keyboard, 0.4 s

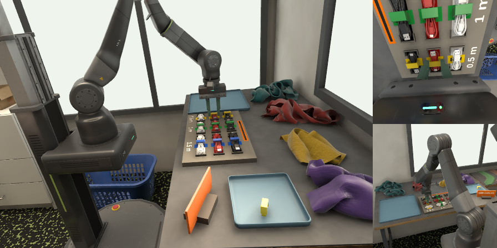R 74 394 957, 0 100 0, -100 0 5, 28. Base. Camera 433, -5 41 91, 99 11 0

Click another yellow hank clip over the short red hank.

> r3 x28
